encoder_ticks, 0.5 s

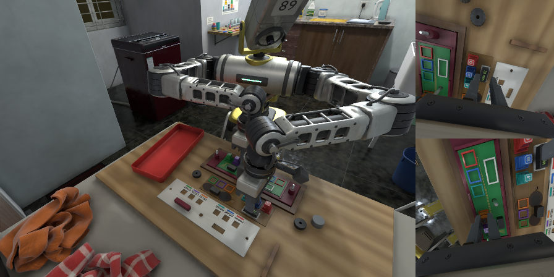R joints 99 3 -91 96 99 -88 13, 351 69 65, 0 0 -100, 98 -18 0, 13. L joints 101 30 -98 85 99 -89 -46, 500 136 67, 0 0 -100, 98 -18 0, 23. Torso joints 279. Base. Camera 828 184 508, -71 -37 -60, -44 90 -3
3174,2086,1012,3140,3174,1041,2192,13,3193,2394,937,3014,3175,1039,1519,23,279,0,0,2048

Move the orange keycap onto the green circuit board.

3174,2086,1012,3144,3174,1042,2195,7,3192,2396,939,3014,3177,1041,1518,26,279,0,0,2048
